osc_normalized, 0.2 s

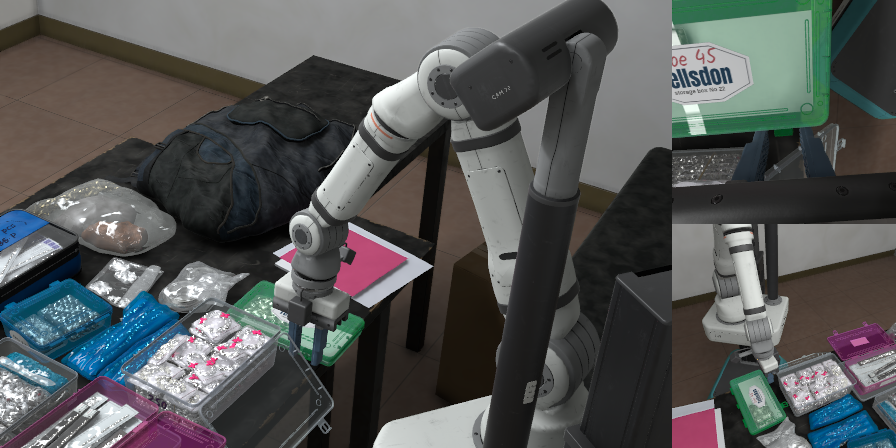R 364 225 789, -5 7 -100, -80 -60 0, 30. Camera -838 752 1866, 76 -36 -54, -39 -92 6

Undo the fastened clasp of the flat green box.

[0.011, -0.013, -0.013, -0.060, -0.049, -0.001, 0.45]
